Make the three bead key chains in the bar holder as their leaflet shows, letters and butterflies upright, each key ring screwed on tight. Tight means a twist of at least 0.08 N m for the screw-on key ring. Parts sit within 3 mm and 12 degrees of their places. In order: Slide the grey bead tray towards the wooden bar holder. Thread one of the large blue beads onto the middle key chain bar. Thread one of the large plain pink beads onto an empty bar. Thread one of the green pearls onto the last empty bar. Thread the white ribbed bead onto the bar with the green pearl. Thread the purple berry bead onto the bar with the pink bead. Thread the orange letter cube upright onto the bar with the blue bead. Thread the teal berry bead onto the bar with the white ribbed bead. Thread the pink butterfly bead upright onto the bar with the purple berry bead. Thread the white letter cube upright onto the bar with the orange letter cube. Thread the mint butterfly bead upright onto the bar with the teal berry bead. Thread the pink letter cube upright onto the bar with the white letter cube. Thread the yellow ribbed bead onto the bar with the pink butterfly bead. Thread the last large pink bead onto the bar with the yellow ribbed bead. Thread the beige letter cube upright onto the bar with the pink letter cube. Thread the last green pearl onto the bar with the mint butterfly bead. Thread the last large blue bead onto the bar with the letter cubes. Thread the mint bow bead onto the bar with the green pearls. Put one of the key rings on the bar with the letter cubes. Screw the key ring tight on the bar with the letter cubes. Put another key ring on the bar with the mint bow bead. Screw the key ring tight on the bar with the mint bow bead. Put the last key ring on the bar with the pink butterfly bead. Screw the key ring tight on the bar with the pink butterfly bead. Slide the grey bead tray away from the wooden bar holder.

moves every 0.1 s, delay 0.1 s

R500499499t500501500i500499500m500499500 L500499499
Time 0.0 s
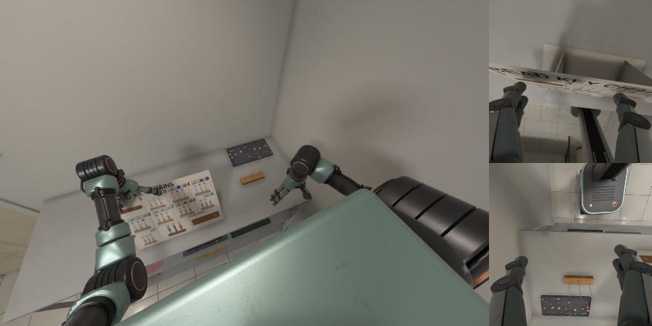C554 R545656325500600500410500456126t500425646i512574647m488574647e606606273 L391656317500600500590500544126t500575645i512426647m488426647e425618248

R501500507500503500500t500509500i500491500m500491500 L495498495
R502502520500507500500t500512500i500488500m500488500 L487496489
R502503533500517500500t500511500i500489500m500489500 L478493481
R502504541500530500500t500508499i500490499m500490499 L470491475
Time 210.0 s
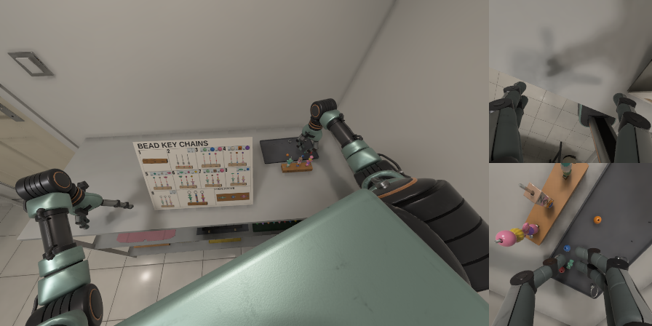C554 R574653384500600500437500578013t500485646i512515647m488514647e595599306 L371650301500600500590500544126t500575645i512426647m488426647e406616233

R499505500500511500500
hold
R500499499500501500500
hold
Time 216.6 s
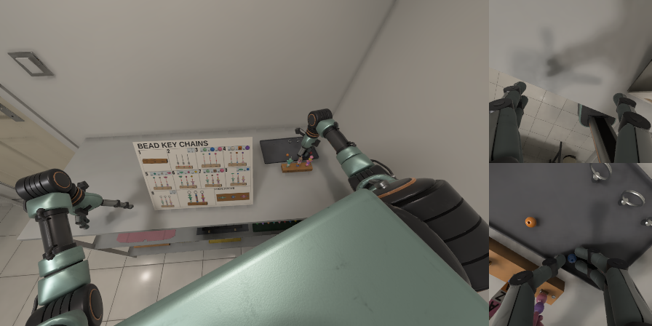C554 R575664383500600500571500570013t500484646i512515647m488514647e591603305 L371650301500600500590500544126t500575645i512426647m488426647e406616234

hold
Rt500501500
hold
hold
R500500499
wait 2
Rt500505500i500495500m500495500
hold
Rt500505500i500494500m500495500
Rt500506500i500494500m500494500
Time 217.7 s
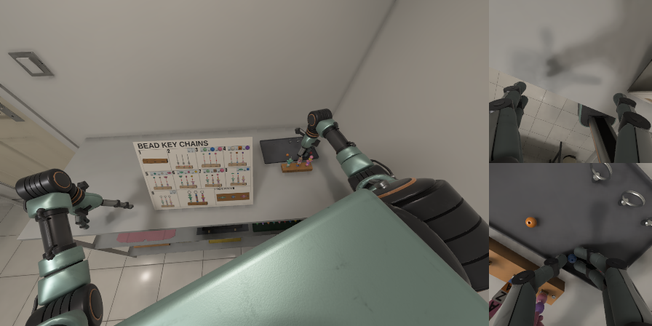C554 R575664383500600500571500570008t500487646i512513647m488511647e591603305 L371650301500600500590500544126t500575645i512426647m488426647e406616234

Rt500501500i500494500m500497500
Ri500493499m500500499
Rt500503498i500497498m500497498
Rt500504498
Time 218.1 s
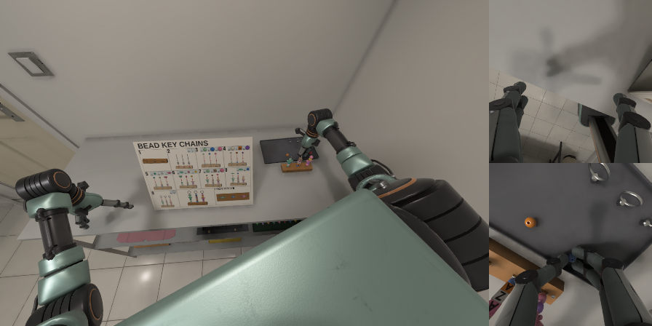C554 R575664383500600500572500570004t500488646i512510648m488509647e591603305 L371650301500600500590500544126t500575645i512426647m488426647e406616234

hold
hold
hold
R500489499
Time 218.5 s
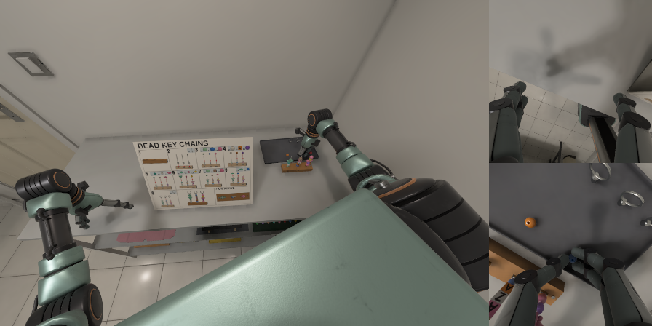C554 R575664383500600500572500570003t500489645i512510647m488509647e591603305 L371650301500600500590500544126t500575645i512426647m488426647e406616234

R500481499500501500500
R500485499
hold
R500498499
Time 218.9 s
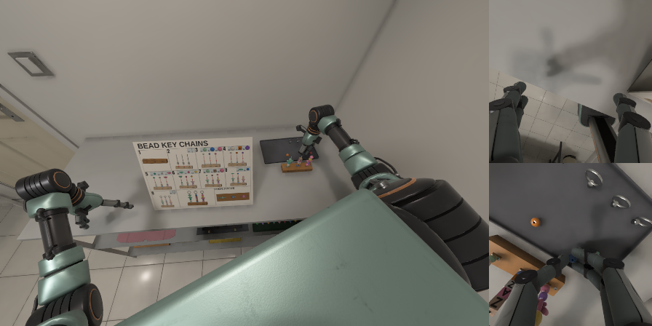C554 R575659383500600500572500569003t500489645i512510647m488509647e593601305 L371650301500600500590500544126t500575645i512426647m488426647e406616234

hold
R500497499500499500500
R498487496500497500500
R496476492500495500500
R493466484500488500500
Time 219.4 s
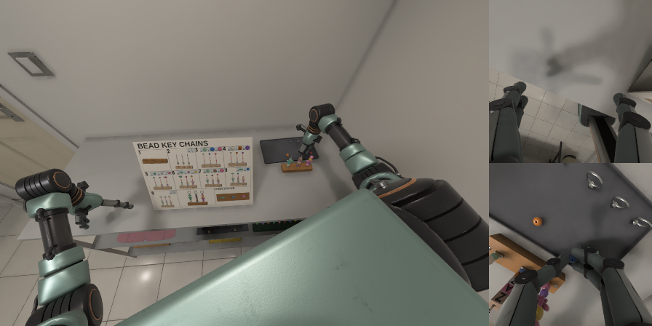C554 R575657383500600500571500571003t500489645i512510647m488509647e594600305 L371650301500600500590500544126t500575645i512426647m488426647e406616233

R489459478500481500500
R486459473500478500500
R484463470499479501500
R486475473499484501500
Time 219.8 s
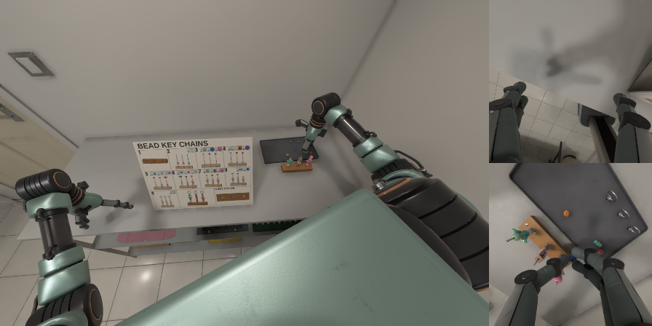C554 R570641374501600501551499586003t500489645i512510647m488509647e604592303 L371650301500600500590500544126t500575645i512426647m488426647e406616234

R489487478499490500500
R493500486
R497509493500498501500
R499508497500499501500
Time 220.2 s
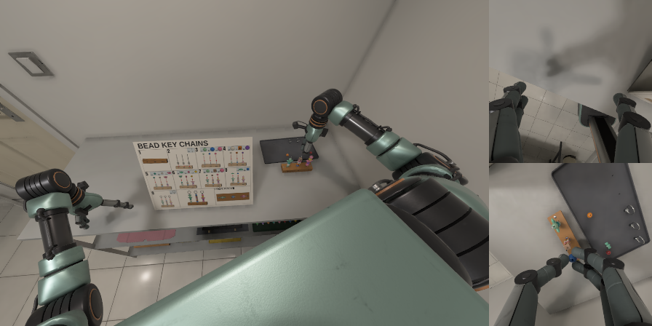C554 R565635366501600500536500593003t500489645i512510647m488509647e611585301 L371650301500600500590500544126t500575645i512426647m488426647e406616234

hold
hold
R498501496
R497504494
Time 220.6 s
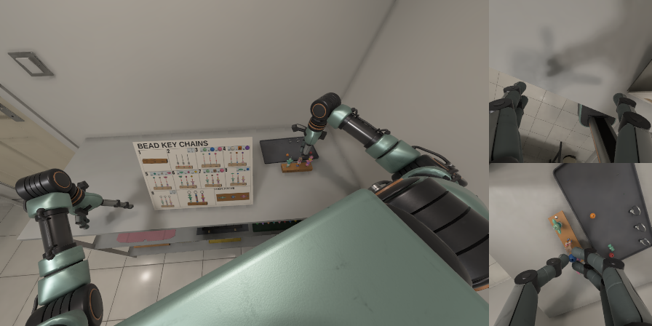C554 R565638365500600500535500593003t500489645i512510647m488509647e611586300 L371650301500600500590500544126t500575645i512426647m488426647e406616234

R498505495
R499504498
R500502499
hold
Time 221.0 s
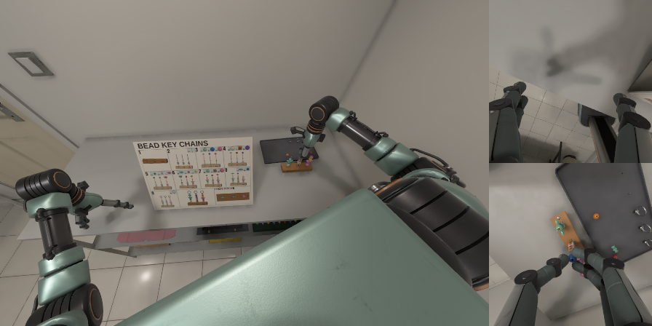C554 R564640364500600500536500593003t500489645i512510647m488509647e610587299 L371650301500600500590500544126t500575645i512426647m488426647e406616234

hold
hold
hold
R500505498
R500511498
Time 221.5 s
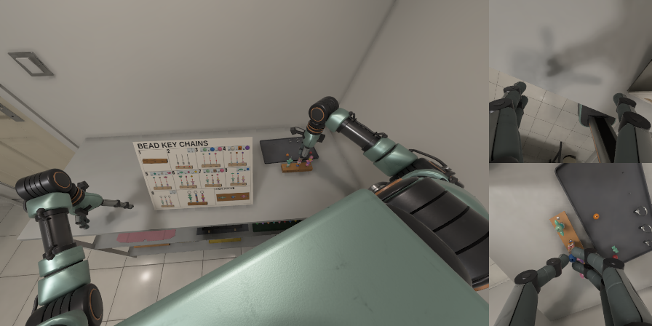C554 R564640364500600500536500593003t500489645i512510647m488509647e610587299 L371650301500600500590500544126t500575645i512426647m488426647e406616234

R500508499
R500502499
hold
hold
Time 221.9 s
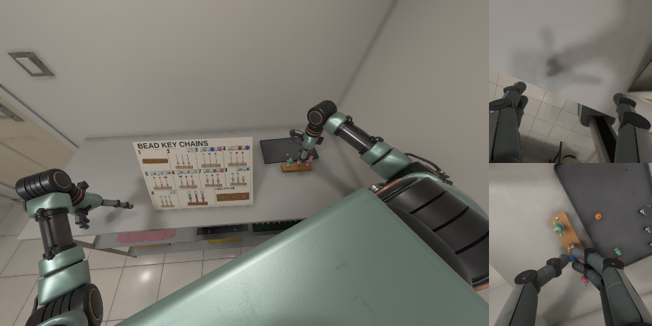C554 R564644364500600500536500593003t500489645i512510647m488509647e609590298 L371650301500600500590500544126t500575645i512426647m488426647e406616234

Rt500501500i500499500m500499500
Rt500499500i500499500m500499500
Rt500499500i500502500m500502500
Rt500497500i500503500m500503500
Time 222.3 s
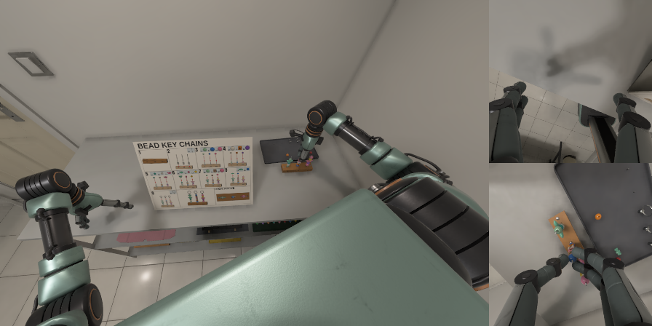C554 R564643364500600500536500593004t500489646i512510647m488510647e609590298 L371650301500600500590500544126t500575645i512426647m488426647e406616234

Rt500497500i500504500m500504500
hold
Ri500502500m500503500
hold
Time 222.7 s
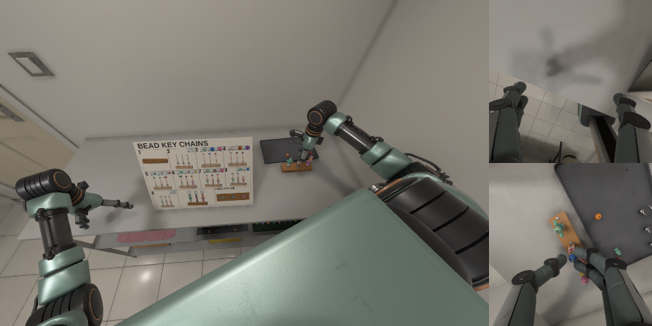C554 R564643364500600500536500593010t500486646i512513647m488513647e609590298 L371650301500600500590500544126t500575645i512426647m488426647e406616234

Rm500501500
hold
hold
R500490499
R500482499
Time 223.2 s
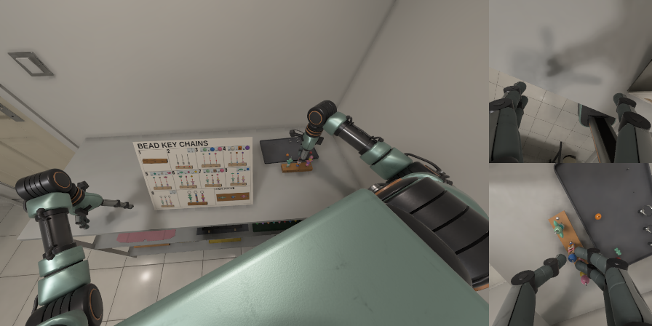C554 R564643364500600500536500593012t500485646i512514647m488514647e609590298 L371650301500600500590500544126t500575645i512426647m488426647e406616234

R500481498
R500485498
R500491499
hold
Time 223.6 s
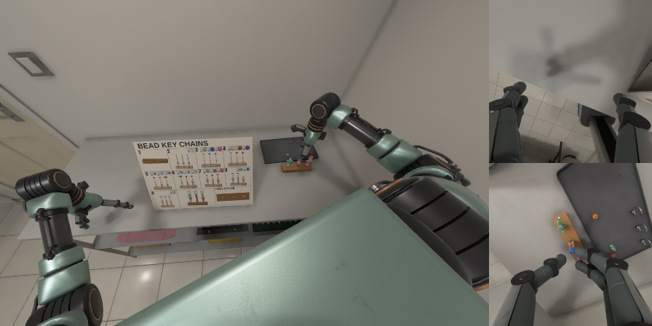C554 R564636364500600500536500593012t500485646i512514647m488514647e611585300 L371650301500600500590500544126t500575645i512426647m488426647e406616234

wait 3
Rt500499500
Rt500491503i500508503m500508503
Rt500475505i500528505m500528505
Rt500453503i500545503m500542503
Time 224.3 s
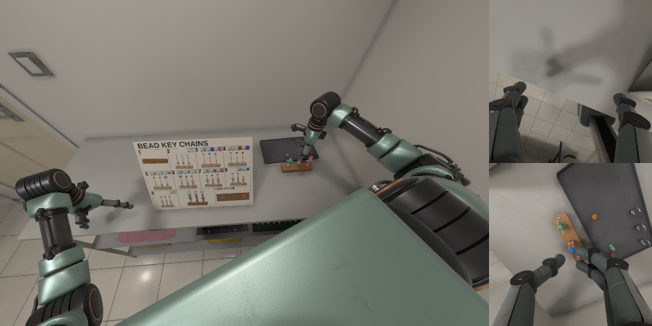C554 R564636364500600500536500593021t500480647i512518649m488518649e611584300 L371650301500600500590500544126t500575645i512426647m488426647e406616234

Rt500452498i500545498m500550497
Rt500463494i500536494m500536494
Rm500521495
hold
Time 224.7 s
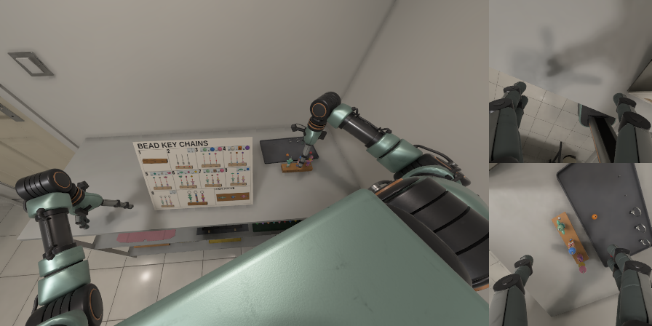C554 R564636364500600500536500593122t500429647i512568649m488569648e611585300 L371650301500600500590500544126t500575645i512426647m488426647e406616234

hold
R505487507501498500500t500504500i500496500m500496500
R509476515502495500500t500513500i500488500m500488500
R512475520502492500500i500488500
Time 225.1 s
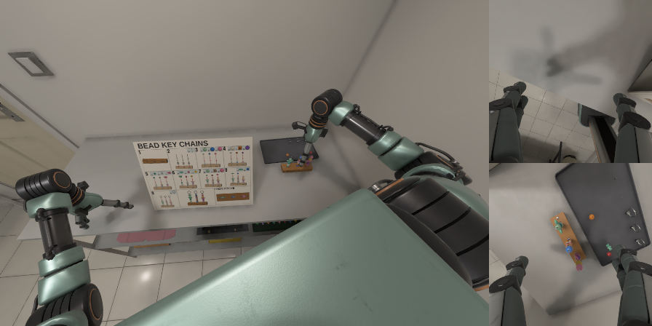C554 R565633366500600501533499594126t500428646i512571647m488571647e611583301 L371650301500600500590500544126t500575645i512426647m488426647e406616234

R514481521502491500500t500510499i500489499m500490499
R515486522502491500500t500507500i500489500m500489500
R516491522502489499500t500505500i500489500m500489500
R517499522502487499500t500505500i500488500m500488500
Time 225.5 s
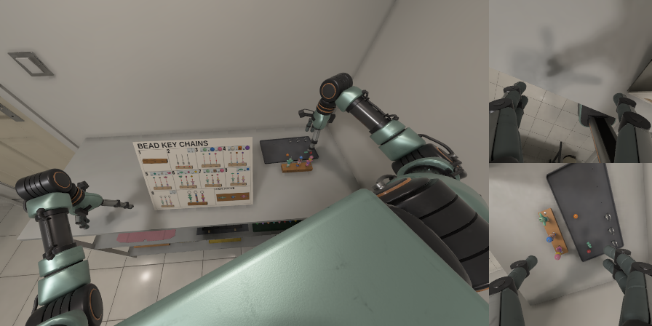C554 R571625376499600503520497598098t500441646i512555647m488556647e610581305 L371650301500600500590500544126t500575645i512426647m488426647e406616234

R518507521501486499500t500506500i500489498m500489499
R517517518500485499500t500507500i500488493m500488494
R514525515499485498500t500508500i500488487m500488489
R511532511498485498500t500509498i500488486m500487485
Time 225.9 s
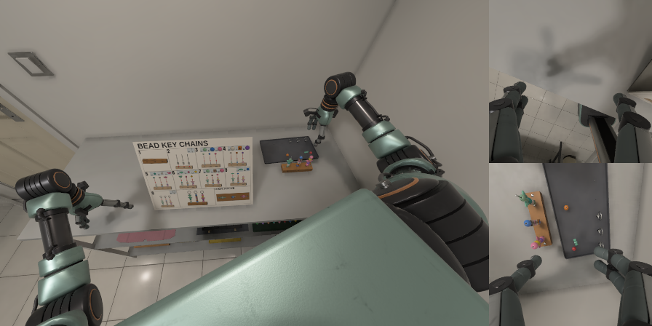C554 R579631385499600503499497600075t500448646i512540643m488541643e604586308 L371650301500600500590500544126t500575645i512426647m488426647e406616233

R508536508498485499500t500509495i500489490m500489489
R506538505498486499500t500509491i500490495m500490494
R505540503498487499500t500510488i500490499m500490498
R503542502498489499500t500512488i500490500m500489500
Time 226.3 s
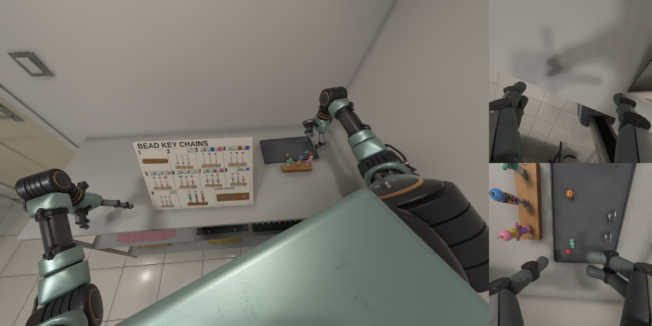C554 R582647389500600499477501597049t500460639i512526630m488527631e596594311 L371650301500600500590500544126t500575645i512426647m488426647e406616233

R501540501498491499500t500510492i500495500m500495500
R500528500499494499500t500507496i500496500m500495500
R500511499t500506499
R500503498501500500500t500505500i500498500
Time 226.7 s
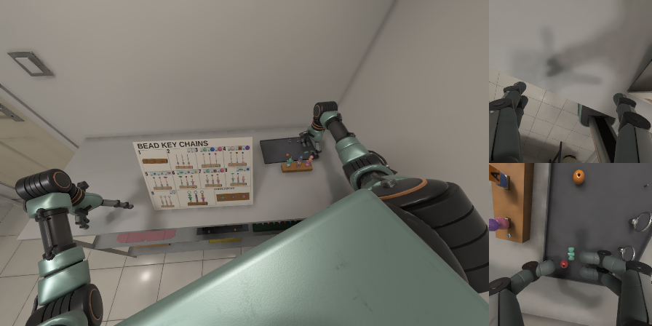C554 R583662390501600496466504594030t500472629i512519631m488519631e588599312 L371650301500600500590500544126t500575645i512426647m488426647e406616233

Rt500507501
R500498499
Rt500505500
R499500499t500502498i500497499m500498499
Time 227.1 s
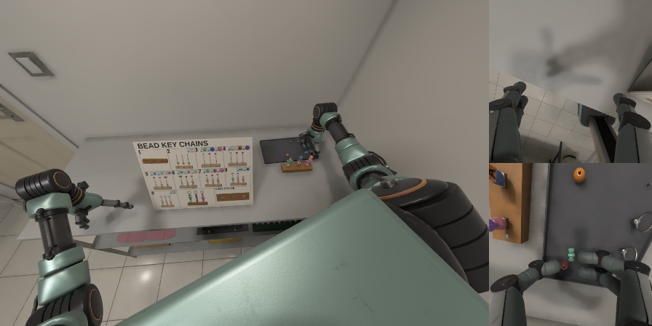C554 R583662390501600497466503594022t500479630i512518630m488518630e587599312 L371650301500600500590500544126t500575645i512426647m488426647e406616233

R499506499500502500500t500500499i500499500m500499500
R499511499500504500500t500503499i500497499m500497499
R499511499t500501501i500501501m500501501
R499509499
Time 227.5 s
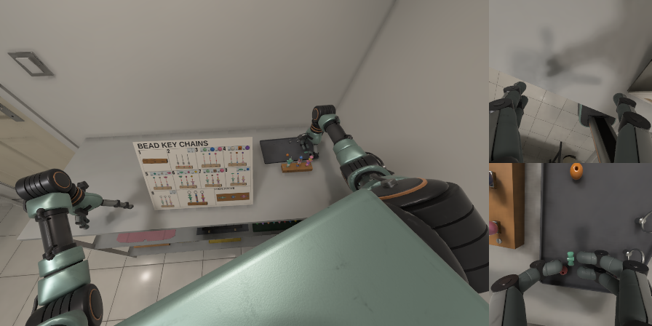C554 R582666390501600496470504595017t500481629i512516630m488516630e586600312 L371650301500600500590500544126t500575645i512426647m488426647e406616233

R500504499
R500501498i500501500m500501500
hold
hold
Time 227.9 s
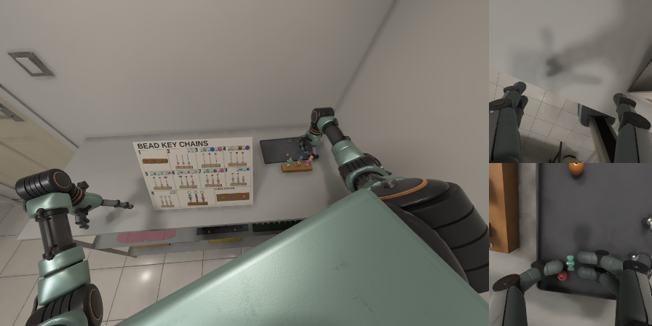C554 R582668390501600496470504595019t500481629i512517631m488517631e585601312 L371650301500600500590500544126t500575645i512426647m488426647e406616233

hold
R500499499
R500500500
hold
R500499499
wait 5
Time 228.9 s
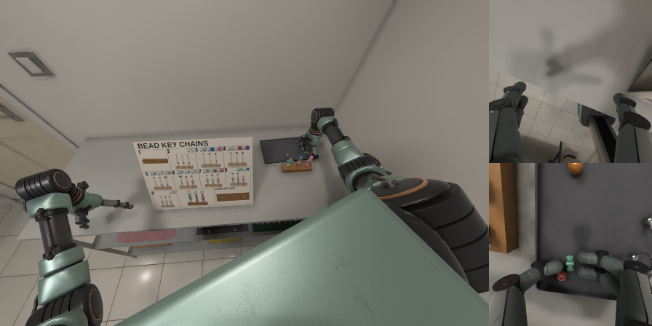C554 R582668390501600497470504595019t500481629i512517630m488517630e585601313 L371650301500600500590500544126t500575645i512426647m488426647e406616233

Rt500501500
Rt500505500i500495500m500495500
hold
Rt500504500i500495500
Rt500503500i500495500m500495500
Rt500503500i500495500m500495500
